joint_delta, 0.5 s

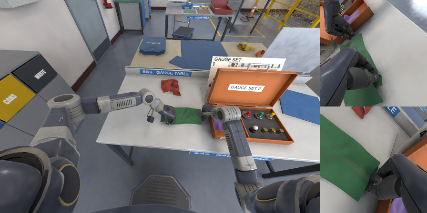R joints 59 24 -65 102 19 -75 7, 501 -227 16, 0 0 -100, 100 9 0, 0, tips 16 38 125, 17 51 126, 6 45 63, -10 43 56, -22 42 51. L joints 29 71 -100 83 96 -47 -42, 449 -14 15, 1 -1 -100, -3 100 -1, 0, tips 15 -48 124, 15 -61 126, 6 -45 63, -10 -43 56, -22 -42 51. Torso joints 552. Base. Head 5 52. Camera 106 7 607, 61 5 -79, 9 -100 0

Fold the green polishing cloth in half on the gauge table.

R471534523536516444529501t503532485i506470484m500500500r500500500l501499501 L510533527525509462523500t504473487i506529486m500501500r500500500l500500500 B500500500
